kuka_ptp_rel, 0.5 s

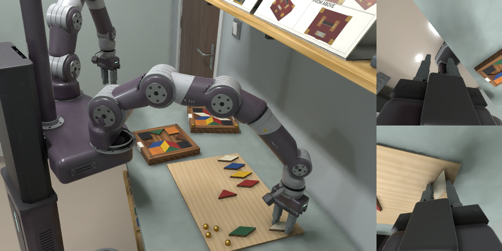R joints 48 59 21 53 0 46 -52, 410 -573 23, 0 0 -100, 8 -100 0, 34. L joints 35 17 15 120 1 28 -18, 325 369 160, 1 0 -100, 30 -95 0, 42. Torso joints 773. Base. Camera -314 -972 756, 56 67 -48, 79 -61 6

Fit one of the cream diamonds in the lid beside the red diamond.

R: PTP_REL {A1 -3.26, A2 -12.86, A3 4.76, A4 11.12, A5 -0.09, A6 -3.20, A7 5.41}
R: GRIP(28.3)
